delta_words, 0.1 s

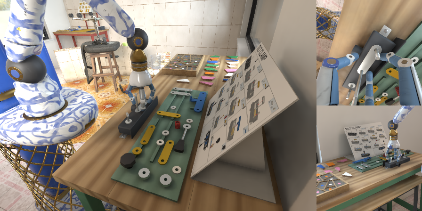R -87 349 597, -4 100 0, 93 4 -36, 56, tips 0 -37 146, 30 18 146, -31 19 146. Base. Camera 1246, -3 52 85, 100 6 0

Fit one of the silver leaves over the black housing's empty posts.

R right 0 open 5t500498500i507502501m498501500 B500500500
